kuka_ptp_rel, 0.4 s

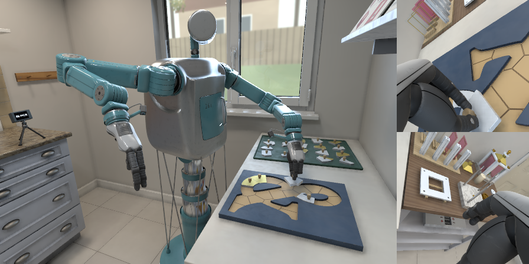R joints 79 143 -91 137 -108 41 -147, 191 -540 258, 0 0 -100, 88 -47 0, 96, tips 15 -12 123, 21 106 124, 4 106 125. L joints 60 21 -77 84 57 -49 2, 488 -2 80, 0 0 -100, -52 85 0, 3, tips 15 -33 124, 16 -58 126, 7 -45 64. Torso joints 389. Base. Camera 635 -908 527, -52 80 -28, 84 54 -4

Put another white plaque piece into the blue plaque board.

R: PTP_REL {A1 0.03, A2 -0.07, A3 -0.11, A4 -0.03, A5 -0.13, A6 -0.02, A7 0.07}
L: PTP_REL {A1 0.82, A2 -5.08, A3 -2.39, A4 -8.08, A5 5.72, A6 2.73, A7 -8.72}
L: GRIP(0.0)
